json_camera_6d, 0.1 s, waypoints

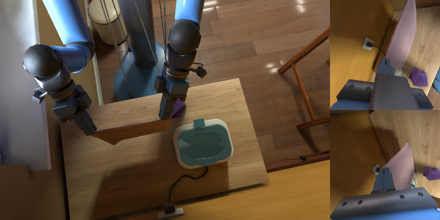R -215 55 664, 30 75 59, 2 -62 78, 4. L -1 12 671, -21 83 52, -32 -56 76, 2. Base. Camera 1151, 0 -23 -97
{"right": {"position": [-0.215, 0.055, 0.664], "rotation": [-0.954, 0.221, 0.202, 0.022, -0.623, 0.782], "gripper": 0.004}, "left": {"position": [-0.001, 0.012, 0.671], "rotation": [-0.923, 0.006, -0.385, -0.321, -0.565, 0.760], "gripper": 0.002}, "base": [0.000, 0.000, 0.000]}

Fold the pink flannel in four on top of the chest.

{"right": {"position": [-0.269, 0.093, 0.693], "rotation": [-0.959, 0.201, 0.202, 0.016, -0.670, 0.742], "gripper": 0.006}, "left": {"position": [-0.053, 0.050, 0.702], "rotation": [-0.921, 0.032, -0.389, -0.327, -0.606, 0.725], "gripper": 0.000}, "base": [0.000, 0.000, 0.000]}
